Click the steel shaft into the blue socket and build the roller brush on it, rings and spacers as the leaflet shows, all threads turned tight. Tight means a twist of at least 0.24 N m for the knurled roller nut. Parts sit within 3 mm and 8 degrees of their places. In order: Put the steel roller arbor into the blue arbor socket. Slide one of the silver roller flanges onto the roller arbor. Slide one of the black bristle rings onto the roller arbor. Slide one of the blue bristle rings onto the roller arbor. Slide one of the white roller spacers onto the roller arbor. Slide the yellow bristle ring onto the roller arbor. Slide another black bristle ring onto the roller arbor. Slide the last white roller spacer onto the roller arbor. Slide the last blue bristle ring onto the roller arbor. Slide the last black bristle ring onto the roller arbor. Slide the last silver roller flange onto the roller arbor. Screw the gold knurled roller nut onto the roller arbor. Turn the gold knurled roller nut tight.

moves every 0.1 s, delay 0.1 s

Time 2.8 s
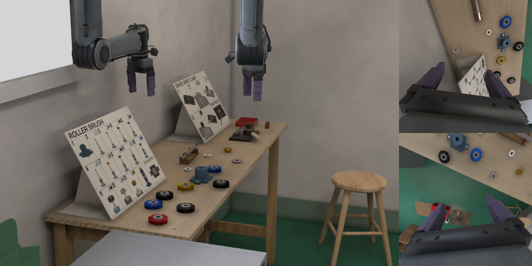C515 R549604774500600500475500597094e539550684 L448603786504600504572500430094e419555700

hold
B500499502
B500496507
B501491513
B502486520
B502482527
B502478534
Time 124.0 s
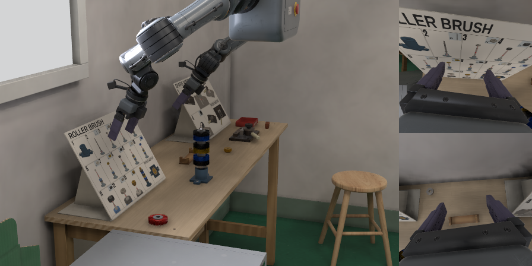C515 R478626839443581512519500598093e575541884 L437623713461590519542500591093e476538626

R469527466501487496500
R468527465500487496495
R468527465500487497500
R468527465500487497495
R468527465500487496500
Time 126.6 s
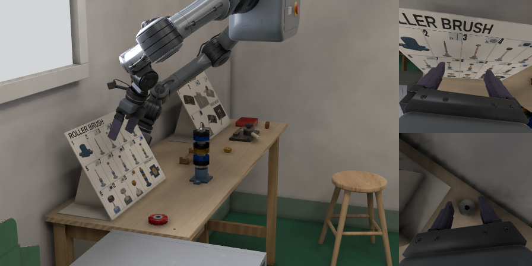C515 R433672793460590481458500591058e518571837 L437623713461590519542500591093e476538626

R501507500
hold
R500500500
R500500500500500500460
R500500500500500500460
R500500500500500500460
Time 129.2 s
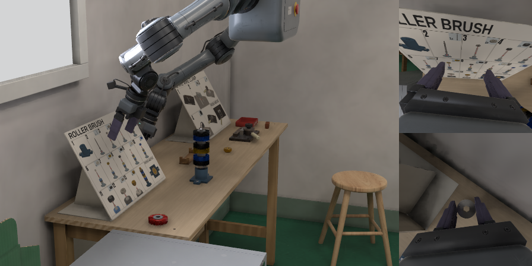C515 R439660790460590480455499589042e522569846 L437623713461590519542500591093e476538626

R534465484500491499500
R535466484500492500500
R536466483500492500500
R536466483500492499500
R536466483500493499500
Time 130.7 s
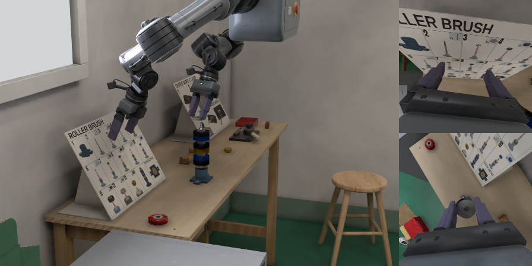C515 R500620761471590467425500566042e532566858 L437623713461590519542500591093e476538626

hold
hold
hold
R500507501
R500514501e515505504
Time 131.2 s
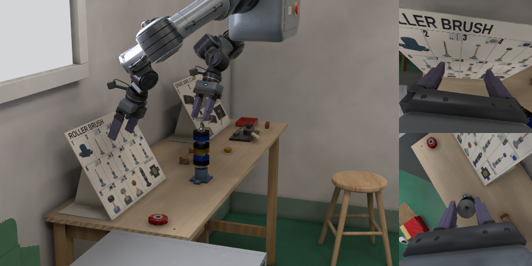C515 R501620760471590467424500566042e533567858 L437623713461590519542500591093e476538626

R500517501e516506504
R500516500e513504504
R500513500e510502503
R500509500
R500505500
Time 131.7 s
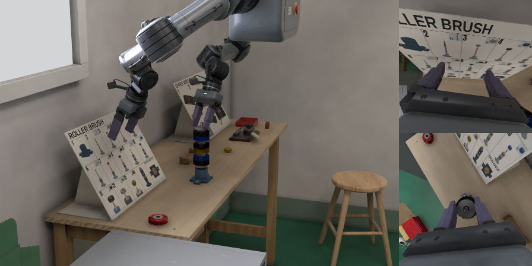C515 R501629760471590467424500566042e540569859 L437623713461590519542500591093e476538626

hold
hold
R500500500500499500516
hold
hold
hold
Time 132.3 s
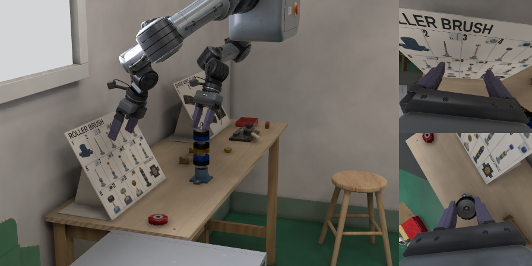C515 R501629760471590466424500565042e540569860 L437623713461590519542500591093e476538626

hold
hold
R504498505
R511495514
R519494525
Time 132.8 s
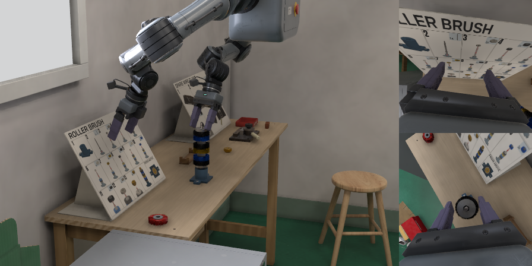C515 R503629762471590466424500565058e543567862 L437623713461590519542500591093e476538626

R525495536
R523499539500504498500
R516506535501510496500
R510513533502514494497
R509519538503516493500
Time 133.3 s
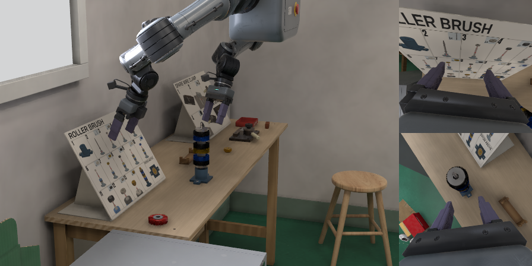C515 R513628778472591469429502570058e558558875 L437623713461590519542500591093e476538626

R509521544503517493500
R509522545502517493500
R509522545502517493500
R509522544503517493500
R510522544503517493500
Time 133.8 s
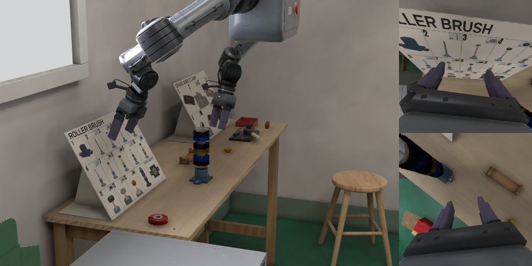C515 R519640802477595481455506589055e571548881 L437623713461590519542500591093e476538626

R510522544503517493500
R510522544503517493496
R510522543502516493500
R510522544502516493495
R510522544503517493500
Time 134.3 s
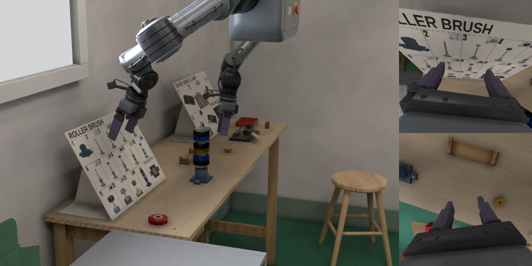C515 R525652826486599492487506599055e576542883 L437623713461590519542500591093e476538626

R510521543503517493500
R510520540503516493500
R508516534502513494500
R506512525501509495500
R504507515501506497500
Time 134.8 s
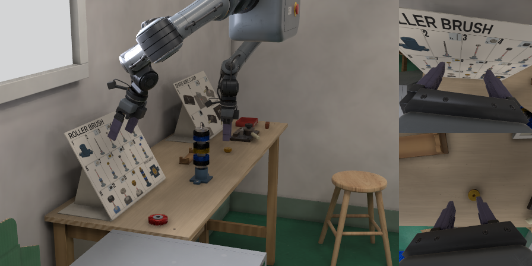C515 R531663848498600499518502598050e577542883 L437623713461590519542500591093e476538626

R502503506
hold
hold
hold
R499508500
R499516500
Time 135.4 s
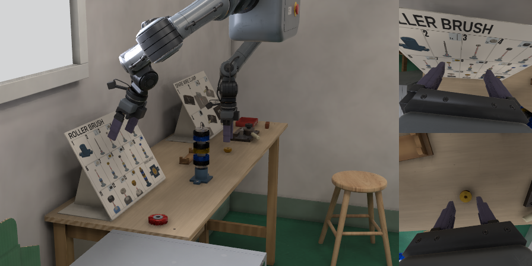C515 R532665852500600500523500597050e577542883 L437623713461590519542500591093e476538626

R500521499
R500522499e492512495
R500519500
R499514501
R501507500
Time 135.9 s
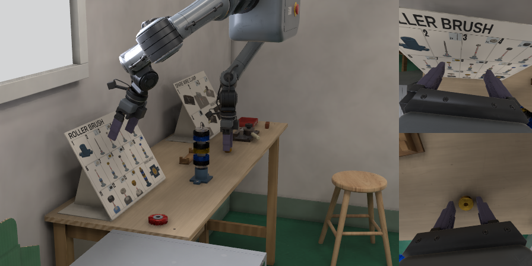C515 R531676852500600500523500597050e573549880 L437623713461590519542500591093e476538626

hold
R500500500
R499500500501500500460
R500500500501500500460
R500500500500500500460
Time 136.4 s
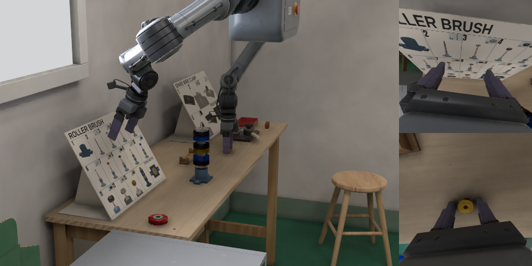C515 R532678852500600500523500597050e573550880 L437623713461590519542500591093e476538626

hold
hold
R500500500500500500463
hold
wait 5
R500498499 L500498500
